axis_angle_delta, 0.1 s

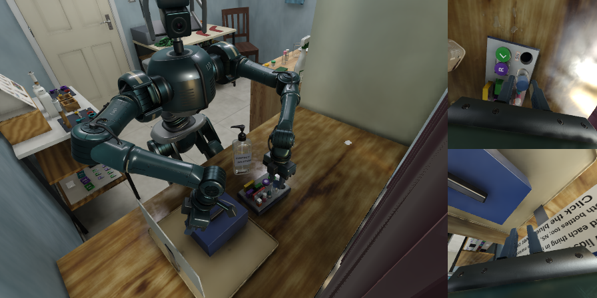R 445 -344 135, -27 -32 -91, 75 -66 1, 20. L 511 14 83, 0 0 -100, 99 -10 0, 32. Base. Camera 799 -509 744, -56 52 -65, 71 71 -5

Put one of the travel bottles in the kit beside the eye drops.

left gripper: 3.6
base: 0.0 0.0 0.0
